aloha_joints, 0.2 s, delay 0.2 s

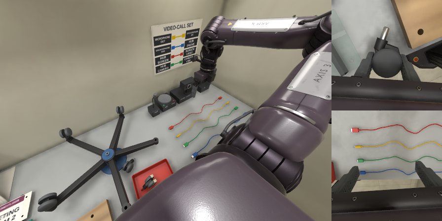R joints 2 121 -9 100 -78 29 101, 374 -515 309, 0 0 -100, 0 -100 0, 110. L joints 83 119 -128 129 -40 -14 -125, 210 378 34, 18 -16 -97, -54 -84 4, 49. Torso joints 773. Base. Camera 113 -50 685, 52 -43 -74, -63 -77 0
[1.443, 2.079, -2.241, 2.253, -0.691, -0.241, -2.190, 0.45, 0.035, 2.106, -0.149, 1.751, -1.362, 0.508, 1.755, 1.00, 0.773, 0.000, 0.000, 0.000]

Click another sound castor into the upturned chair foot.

[1.516, 1.978, -2.024, 2.371, -1.089, -0.155, -1.638, 0.36, 0.033, 2.104, -0.149, 1.751, -1.359, 0.505, 1.756, 1.00, 0.775, 0.000, 0.000, 0.000]
